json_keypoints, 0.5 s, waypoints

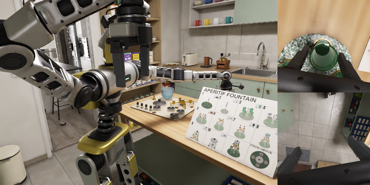R 330 -289 462, 0 0 -100, 0 100 0, 110. L 522 546 94, 19 -9 -98, -39 -92 1, 68. Base. Camera 553 -680 555, -46 84 -29, 88 47 -5
{"right": {"points": [329.9, -289.5, 582.3, 329.9, -354.5, 462.3, 330.0, -224.5, 462.3]}, "left": {"points": [500.2, 556.6, 211.2, 505.3, 505.2, 94.3, 539.4, 586.6, 93.3]}, "base": [0.0, 0.0, 0.000]}

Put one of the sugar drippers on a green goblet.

{"right": {"points": [329.8, -289.6, 582.4, 329.7, -354.6, 462.4, 329.8, -224.6, 462.4]}, "left": {"points": [468.4, 546.0, 307.2, 469.4, 494.5, 190.2, 510.4, 572.7, 189.4]}}
